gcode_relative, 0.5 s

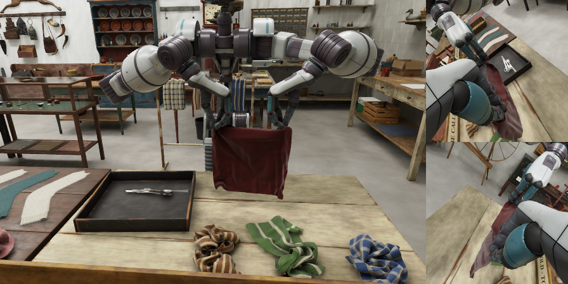R 679 18 1125, -1 0 -100, -1 100 0, 0, tips 18 50 153, 30 64 155, 6 64 154. L 682 231 1130, 0 0 -100, 0 100 0, 0, tips 21 -50 154, 31 -60 154, 6 -62 156. Base. Camera 1575 115 1402, -93 -11 -36, -11 99 -2

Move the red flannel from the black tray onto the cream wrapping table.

T1 G91 G1 X18.2 Y-1.8 Z-17.7
T2 G91 G1 X18.0 Y-1.0 Z-17.5
